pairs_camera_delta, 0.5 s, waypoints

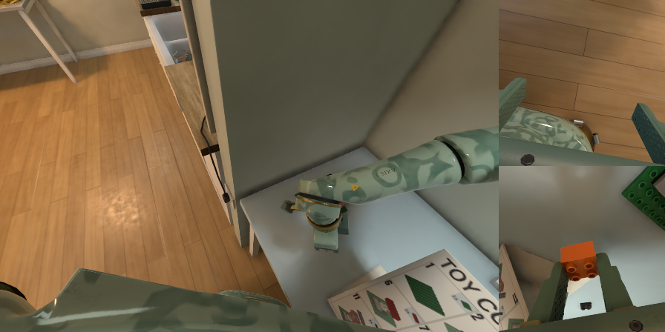R 210 189 503, 39 62 68, 25 -78 57, 31. L -331 619 599, -33 67 67, -40 -74 54, 110. Base. Camera 1361, 0 -59 -81

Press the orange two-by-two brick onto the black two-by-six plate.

R: position x=+34 y=-130 z=+53 rotation rx=+0.2 ry=-16.8 rz=-23.2 grip=-8 | L: position x=+0 y=+0 z=+0 | base forward=+0 left=+0 turn_left=+0.0
